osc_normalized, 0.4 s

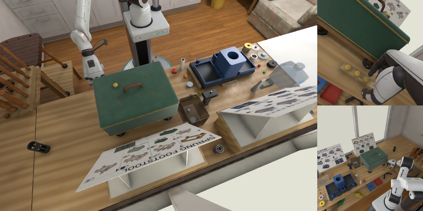R 495 -373 48, 13 1 -99, 99 0 13, 26, tips 21 33 177, 22 99 178, 9 61 105, -14 57 94, -30 55 85. Base. Camera 1123 -218 798, -44 13 -89, 33 94 -2

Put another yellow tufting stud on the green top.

[0.005, 0.000, -0.020, -0.001, 0.000, 0.008, 0.63, 0.000, 0.000, 0.000, 0.000, 0.000, 0.000, 0.000, 0.000, 0.000, 0.000, 0.000, 0.000, 0.000, 0.000, 0.000, 0.000, 0.000, 0.000]
